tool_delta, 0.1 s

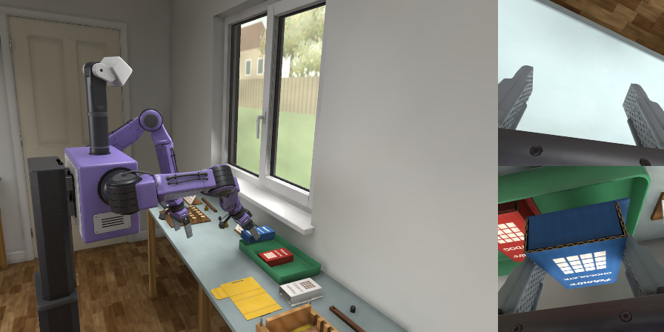R 39 617 1373, 50 81 29, -50 0 87, 77. L -284 639 1411, 18 97 18, -69 0 72, 94. Base. Camera 1486, 1 22 98, 100 -4 0

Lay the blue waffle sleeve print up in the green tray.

R484497533501499501498 L500500500 B500500500
